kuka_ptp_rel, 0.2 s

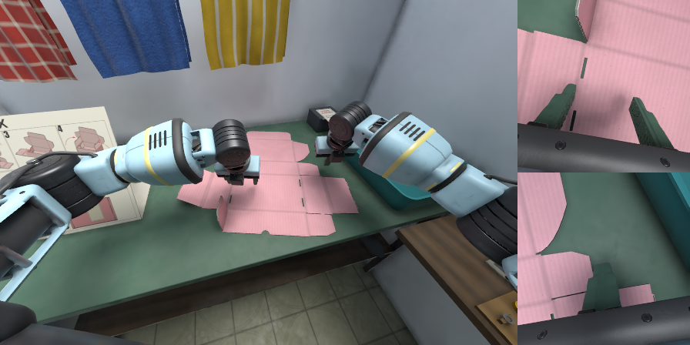R joints 110 21 -72 68 57 -83 39, 711 -164 826, 38 -5 -93, 7 -99 8, 0. L joints 111 28 -79 101 58 -91 74, 587 109 827, 38 3 -92, 7 -100 0, 70. Torso joints 316. Base. Head 7 44. Camera 224 11 1220, 71 9 -70, 13 -99 0

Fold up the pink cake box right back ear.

R: PTP_REL {A1 -1.25, A2 -0.20, A3 -0.22, A4 -1.00, A5 -0.76, A6 1.50, A7 -0.39}
L: PTP_REL {A1 -1.44, A2 -0.62, A3 -0.72, A4 -1.06, A5 -1.56, A6 1.30, A7 0.02}
